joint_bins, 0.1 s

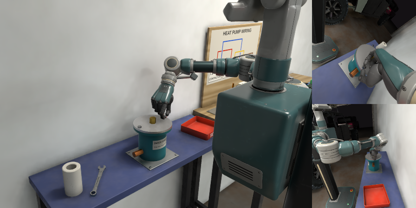R joints 90 49 -93 87 129 -79 -80, 506 -137 930, -2 4 -100, -39 92 4, 8, tips 18 31 106, 18 62 108, 7 45 62, -10 43 56, -22 41 51. Torso joints 639. Camera -199 606 1407, 66 -65 -38, -69 -72 2

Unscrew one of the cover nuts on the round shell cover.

131 140 123 147 111 156 171 30 128 128 128 128 129 127 128 127 130 128 127 129 128 127 129 128
